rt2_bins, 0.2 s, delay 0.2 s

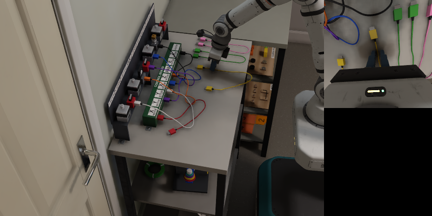R 509 -171 20, 17 -4 -99, -21 -98 1, 14. Base. Camera 438 1260 1314, 14 -66 -73, -99 -15 -6

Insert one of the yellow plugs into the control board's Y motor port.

0 130 145 144 128 128 117 190 128 128 128
